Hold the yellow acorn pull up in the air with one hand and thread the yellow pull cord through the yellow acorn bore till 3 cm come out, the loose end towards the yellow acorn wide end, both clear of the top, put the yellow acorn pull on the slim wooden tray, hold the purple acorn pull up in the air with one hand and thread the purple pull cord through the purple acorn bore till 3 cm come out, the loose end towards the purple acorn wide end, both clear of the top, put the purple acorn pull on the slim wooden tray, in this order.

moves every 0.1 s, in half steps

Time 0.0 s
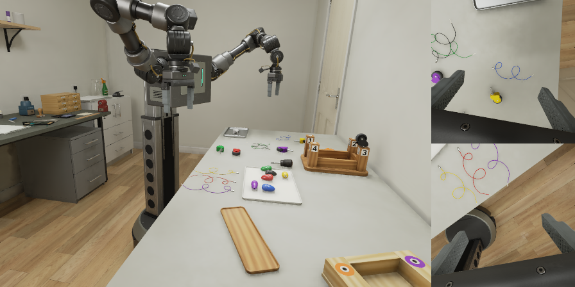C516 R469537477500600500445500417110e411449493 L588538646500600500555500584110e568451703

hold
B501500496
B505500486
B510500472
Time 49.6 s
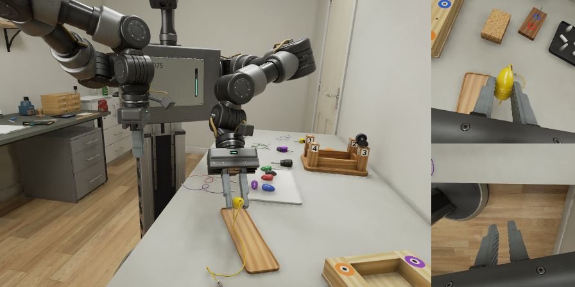C516 R451558416500600500505500400015e400466390 L514573374510574433401500486023e556493447

L532572534536494506500
L530568528538494506500
L527560522540496506500
L523554517540496508500
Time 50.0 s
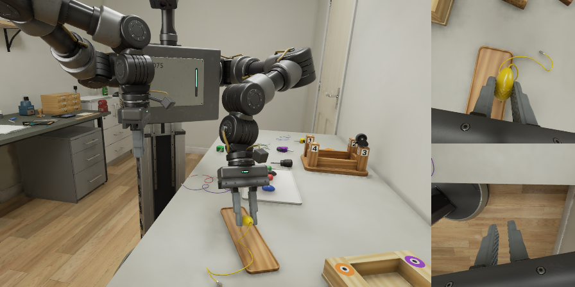C516 R451558416500600500505500400015e400466390 L520586380508589456402500482023e557499447

L519546511536496506500
L516540507532498506500
L514532503528498504500
L512526499522498505500
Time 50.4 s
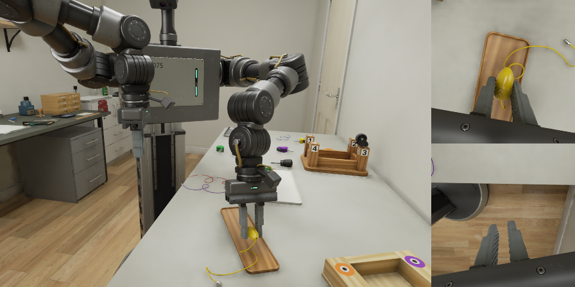C516 R451558416500600500505500400015e400466390 L523594381505597477402500480023e552503444

L510520497518500503500
L508516496512500501500
L504510494508500502500
L502506496506500502500
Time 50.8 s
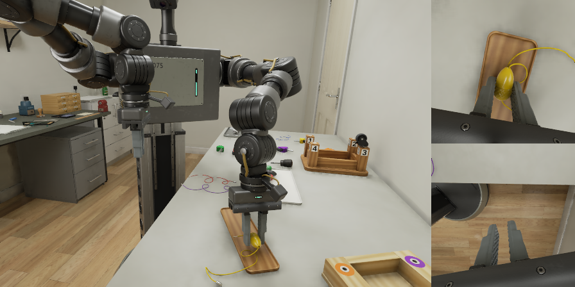C516 R451558416500600500505500400015e400466390 L524597380503599485402500480023e546506442

hold
hold
hold
L500502500
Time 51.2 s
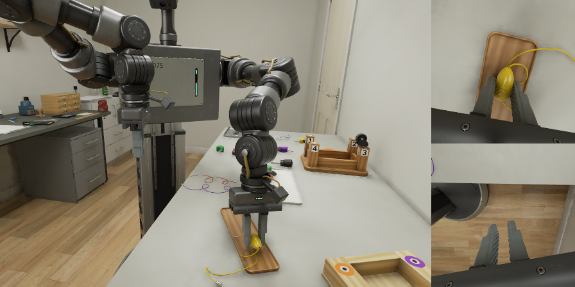C516 R451558416500600500505500400015e400466390 L524598380503599486402500480023e545506442

L500506500
L500510500
L500512500
L500512500
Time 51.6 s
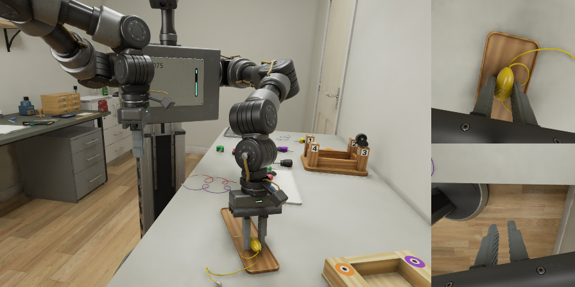C516 R451558416500600500505500400015e400466390 L524600380503599486402500481023e545508442

L500510500
L500510500
L500510500
L500500500 B500500500
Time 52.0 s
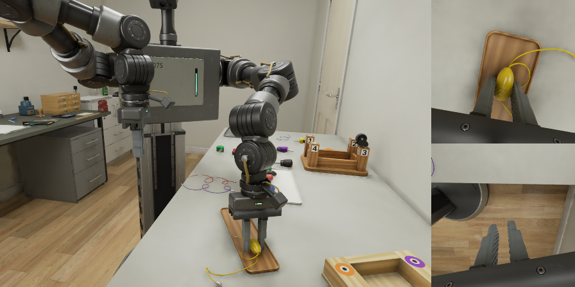C516 R451558416500600500505500400015e400466390 L524601380503599486402500480023e544509442

hold
hold
hold
hold
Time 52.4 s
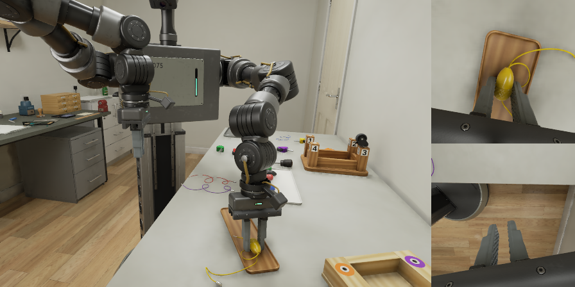C516 R451558416500600500505500400015e400466390 L524601380503599486402500481023e544509442

hold
L502502500
L502504500500500500510
hold
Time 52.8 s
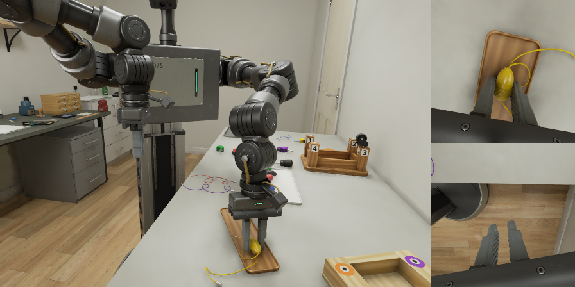C516 R451558416500600500505500400015e400466390 L524601380503599486402500481027e545509442

hold
hold
L500500500
L500482500
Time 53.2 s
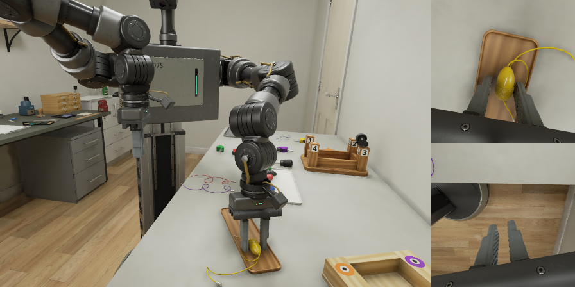C516 R451558416500600500505500400015e400466390 L524601380503599486402500481033e544509442

L500458502
L507428516
L514412533
L525408557
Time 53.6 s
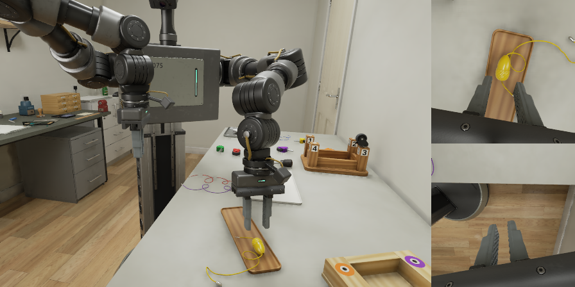C516 R451558416500600500505500400015e400466390 L526586384503599485402500480033e550500444

L532416572e576424542
L537426586e579422552
L537434592e577434558
L539442596e574436564
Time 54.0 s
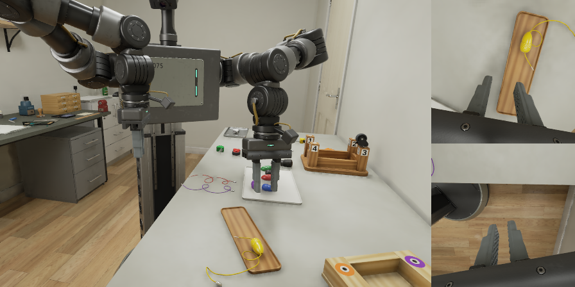C516 R451558416500600500505500400015e400466390 L533572401503599485402500480033e567486454

L541448596e566436566
L537458586e554448561
L530468570
L516482539
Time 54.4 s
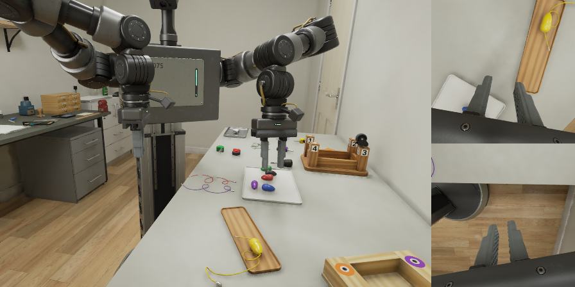C516 R451558416500600500505500400015e400466390 L540564417503599485402500481033e578475466

hold
L500500502
hold
hold
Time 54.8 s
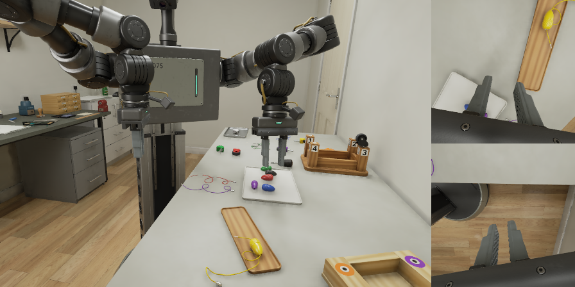C516 R451558416500600500505500400015e400466390 L540563417503599486402500481033e579475468

hold
hold
hold
hold
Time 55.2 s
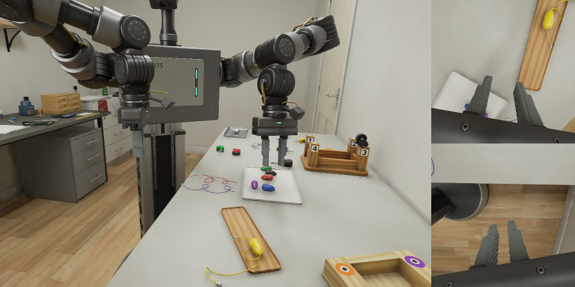C516 R451558416500600500505500400015e400466390 L541563417503599486402500481033e579475468

hold
hold
hold
hold
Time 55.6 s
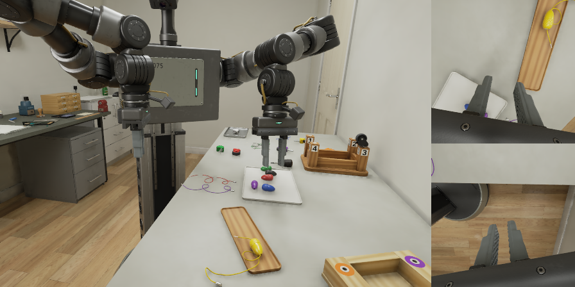C516 R451558416500600500505500400015e400466390 L541563417503599486402500481033e579475468

hold
hold
hold
hold
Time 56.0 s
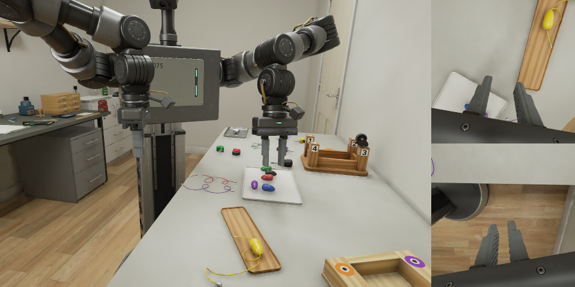C516 R451558416500600500505500400015e400466390 L540563417503599486402500481033e579475468

hold
hold
hold
hold
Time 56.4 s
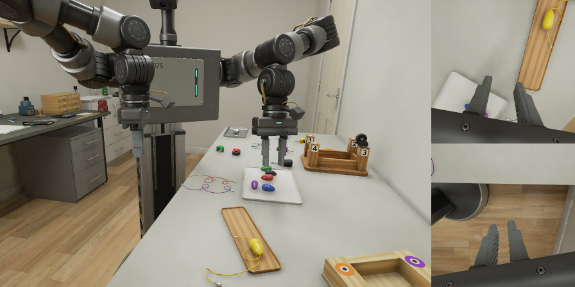C516 R451558416500600500505500400015e400466390 L540563417503599486402500481033e579475468

hold
hold
hold
hold
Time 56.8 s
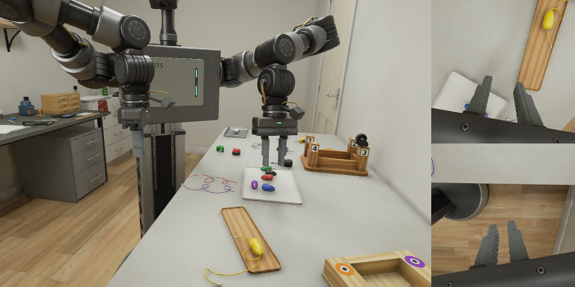C516 R451558416500600500505500400015e400466390 L540563417503599486402500481033e579475468

hold
R509502512 L499500512502502500500
R519502523 L498500528502504500500
R534506542 L497502552504508500500
R549510557 L496506572504510500500
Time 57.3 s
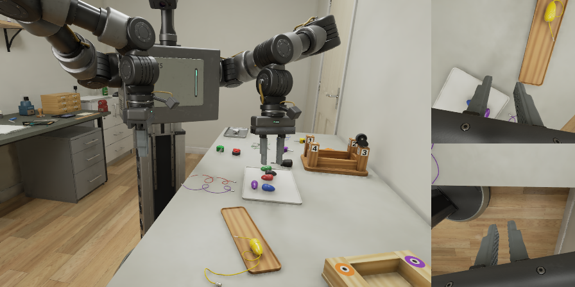C516 R454559420500600500505500400015e406466390 L540563423503599487401500483033e581474470

R562518573 L495512588506514500500
R569526578 L493518597508516500500
R569534580e628516531 L494524599510516499500
R566542576e622524535 L493532593510516499500
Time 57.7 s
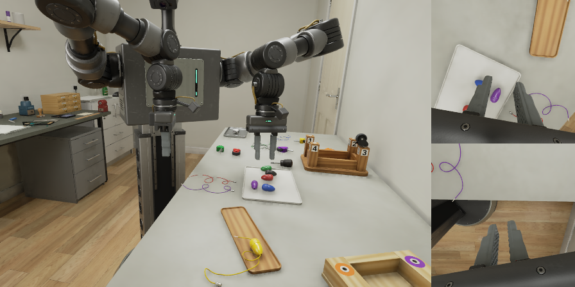C516 R467564435499600500505500400015e430468395 L539567441502600491400501494033e586475475

R560550571 L493540585510518501500
R554558565 L494546578508518502500e514528505
R549566559 L496550568508516502500
R545570554 L495550556508514502500
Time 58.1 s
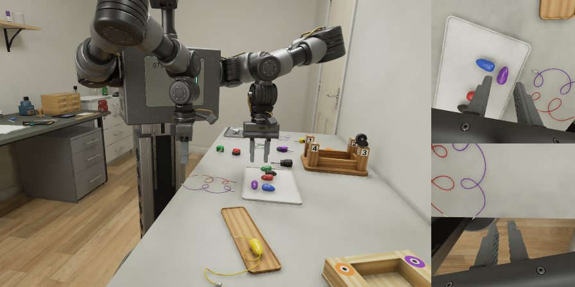C516 R479575449499600500505500400015e452477402 L538576457501600497400501506033e589481476

R539568544 L494544544508512502500
R530558534 L498534530504508500497
R519544523 L499520516502506500497
R511530515 L498508508
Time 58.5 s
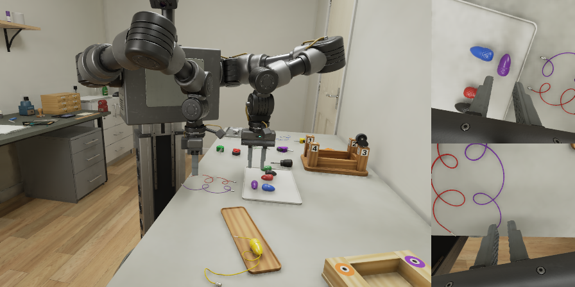C516 R485587457499600500505500400015e463489408 L537583464500600500401500512030e590488475

R504516508 L498502502
hold
hold
hold
hold
